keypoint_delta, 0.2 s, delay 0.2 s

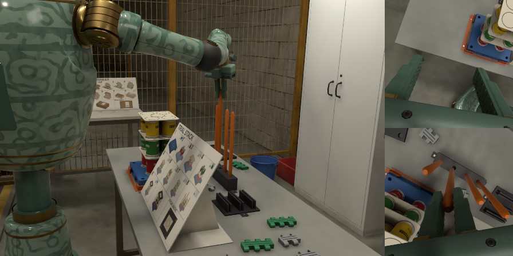R 116 209 1439, 8 99 15, 87 0 -50, 13. L -463 82 1575, 51 83 22, 39 0 -92, 66. Base. Camera 563, 0 23 97, 100 -1 0

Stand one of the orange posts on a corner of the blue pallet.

R429465540510501493488501507 L499500501 B500500500
